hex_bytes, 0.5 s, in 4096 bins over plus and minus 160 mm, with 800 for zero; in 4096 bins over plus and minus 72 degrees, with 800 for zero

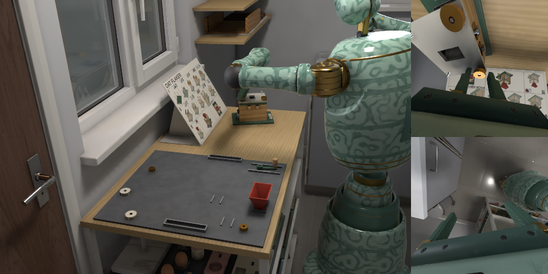R 737 563 1970, -1 100 0, 21 0 -98, 110. L 132 638 1765, -36 91 21, -51 0 -86, 36. Base. Camera 772, -2 43 90, 100 5 0

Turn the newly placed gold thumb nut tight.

8008008008008008000008077FE81180D9F3807AB1800800800
